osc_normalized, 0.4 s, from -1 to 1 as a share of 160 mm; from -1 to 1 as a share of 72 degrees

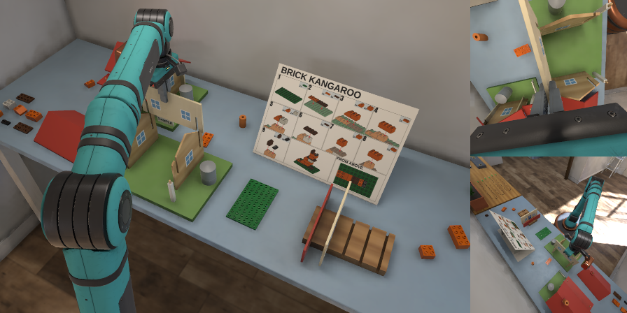R 661 403 233, 0 0 -100, -99 -15 0, 5. Base. Camera 51 -311 977, 54 41 -74, 60 -80 0

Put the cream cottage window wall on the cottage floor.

[0.000, 0.002, -0.064, 0.000, 0.000, 0.000, 1.00, 0.000, 0.000, 0.000]
